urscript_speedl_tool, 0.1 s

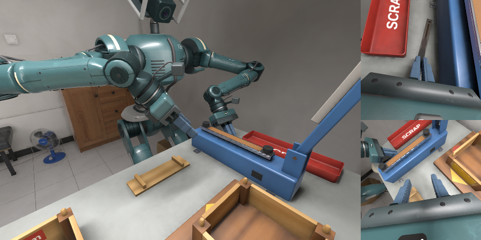R 19 194 390, 66 74 17, 23 1 -97, 49. L 208 343 575, 36 75 -56, -85 1 -53, 6. Base. Camera 1149, -1 40 91, 100 2 0

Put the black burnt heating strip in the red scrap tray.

speedl(in_tool([0.000, 0.000, 0.000, 0.00, 0.00, 0.00]), a=5) # right
rq_move(141) # right
speedl(in_tool([0.053, -0.002, 0.001, -0.22, 0.00, 0.21]), a=5) # left
rq_move(185) # left
set_base([0.000, 0.000, 0.00])
